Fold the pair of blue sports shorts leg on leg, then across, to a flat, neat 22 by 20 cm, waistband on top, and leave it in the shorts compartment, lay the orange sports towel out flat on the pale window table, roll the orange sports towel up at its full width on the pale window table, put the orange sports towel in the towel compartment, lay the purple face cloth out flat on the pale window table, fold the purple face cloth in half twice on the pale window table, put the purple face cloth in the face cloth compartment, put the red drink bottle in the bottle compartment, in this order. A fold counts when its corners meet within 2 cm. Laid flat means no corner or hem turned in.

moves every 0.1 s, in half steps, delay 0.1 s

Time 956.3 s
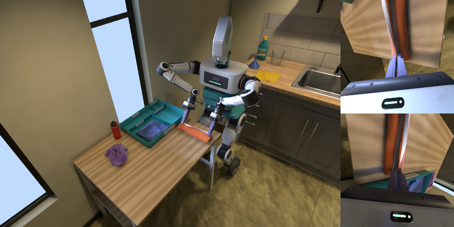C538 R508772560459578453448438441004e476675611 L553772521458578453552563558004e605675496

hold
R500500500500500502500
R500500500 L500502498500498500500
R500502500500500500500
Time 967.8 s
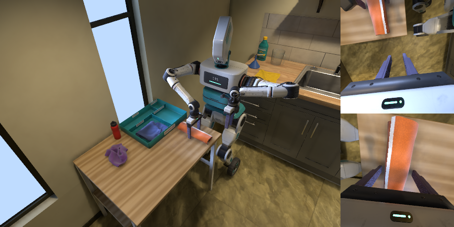C538 R529781538500600500433500425110e488680593 L585746515494600494566509575040e661668498

hold
R500498500500500500497
R498496500
R500496500500500500497
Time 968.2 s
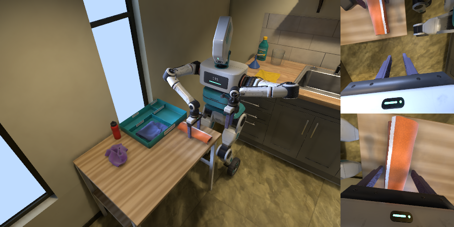C538 R528781539500600499433499425104e488680593 L585746515494600494566509575040e661668498

R500494500
R500492500500500500497
R500490500
R500490500500500500497
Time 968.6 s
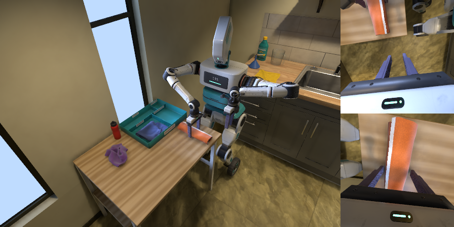C538 R528779539500600499433499425098e488679593 L585746515494600494566509575040e661668498

R500490500
R500490500500500500497
R500492500
R500494500500498500497
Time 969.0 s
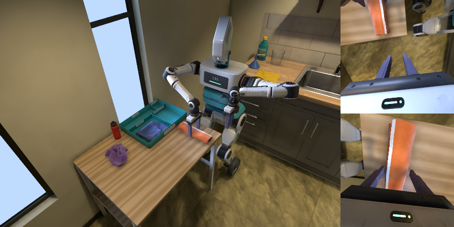C538 R528777539500600499433499425092e488678594 L585746515494600494566509575040e661668498

R500496500
R500496500500500500497
hold
R500500500500500500497
